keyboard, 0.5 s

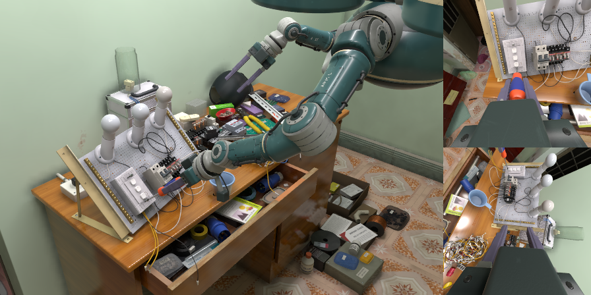R 42 478 1196, -70 69 -15, -69 -63 35, 42. L -132 637 869, -64 67 38, 54 3 84, 25. Camera 909, 0 51 86, 100 0 0

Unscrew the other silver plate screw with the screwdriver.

L> d1 f2 s1 i42 q42 l24 x25
